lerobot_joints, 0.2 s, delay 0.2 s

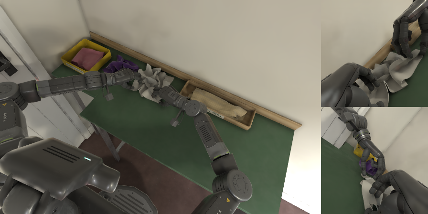R joints 80 23 -74 76 116 -36 -51, 592 77 26, 12 51 -85, 19 83 53, 29, tips 15 25 124, 24 70 125, 6 69 125, -10 40 66, -21 39 60. L joints 84 63 -84 104 53 -22 31, 613 218 25, 41 -24 -88, -76 44 -47, 29, tips 15 -25 124, 24 -69 125, 6 -70 125, -10 -40 66, -22 -39 60. Torso joints 175. Base. Camera 146 -154 775, 47 23 -85, 49 -87 4
{"right_j1.pos": 80.4, "right_j2.pos": 23.0, "right_j3.pos": -73.8, "right_j4.pos": 76.1, "right_j5.pos": 116.3, "right_j6.pos": -36.0, "right_j7.pos": -50.6, "right_grip.pos": 30, "right_thumb_x.pos": 15.2, "right_thumb_y.pos": 25.1, "right_thumb_z.pos": 124.2, "right_index_x.pos": 23.6, "right_index_y.pos": 69.6, "right_index_z.pos": 125.3, "right_middle_x.pos": 6.0, "right_middle_y.pos": 68.8, "right_middle_z.pos": 125.2, "right_ring_x.pos": -9.8, "right_ring_y.pos": 40.0, "right_ring_z.pos": 66.0, "right_little_x.pos": -20.8, "right_little_y.pos": 39.0, "right_little_z.pos": 59.5, "left_j1.pos": 84.2, "left_j2.pos": 63.0, "left_j3.pos": -83.6, "left_j4.pos": 104.3, "left_j5.pos": 52.7, "left_j6.pos": -21.7, "left_j7.pos": 31.4, "left_grip.pos": 31, "left_thumb_x.pos": 14.8, "left_thumb_y.pos": -25.2, "left_thumb_z.pos": 124.4, "left_index_x.pos": 23.7, "left_index_y.pos": -69.2, "left_index_z.pos": 125.3, "left_middle_x.pos": 6.0, "left_middle_y.pos": -69.8, "left_middle_z.pos": 124.9, "left_ring_x.pos": -10.1, "left_ring_y.pos": -40.3, "left_ring_z.pos": 66.3, "left_little_x.pos": -21.6, "left_little_y.pos": -38.7, "left_little_z.pos": 59.9, "t1.pos": 175.1, "forward.pos": 0.0, "left.pos": 0.0, "turn_left.pos": 0.0}

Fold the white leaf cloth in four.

{"right_j1.pos": 81.5, "right_j2.pos": 27.3, "right_j3.pos": -76.3, "right_j4.pos": 82.4, "right_j5.pos": 116.2, "right_j6.pos": -35.3, "right_j7.pos": -48.1, "right_grip.pos": 37, "right_thumb_x.pos": 15.9, "right_thumb_y.pos": 18.7, "right_thumb_z.pos": 125.2, "right_index_x.pos": 23.4, "right_index_y.pos": 69.4, "right_index_z.pos": 124.9, "right_middle_x.pos": 6.0, "right_middle_y.pos": 69.3, "right_middle_z.pos": 125.3, "right_ring_x.pos": -10.7, "right_ring_y.pos": 40.0, "right_ring_z.pos": 66.0, "right_little_x.pos": -20.6, "right_little_y.pos": 38.9, "right_little_z.pos": 59.2, "left_j1.pos": 92.9, "left_j2.pos": 66.1, "left_j3.pos": -94.8, "left_j4.pos": 104.2, "left_j5.pos": 84.6, "left_j6.pos": -15.3, "left_j7.pos": -0.5, "left_grip.pos": 39, "left_thumb_x.pos": 15.9, "left_thumb_y.pos": -17.0, "left_thumb_z.pos": 124.4, "left_index_x.pos": 23.6, "left_index_y.pos": -68.9, "left_index_z.pos": 124.9, "left_middle_x.pos": 6.1, "left_middle_y.pos": -70.0, "left_middle_z.pos": 124.6, "left_ring_x.pos": -10.1, "left_ring_y.pos": -41.0, "left_ring_z.pos": 66.1, "left_little_x.pos": -21.3, "left_little_y.pos": -39.2, "left_little_z.pos": 59.6, "t1.pos": 174.1, "forward.pos": 0.0, "left.pos": -0.2, "turn_left.pos": 0.0}
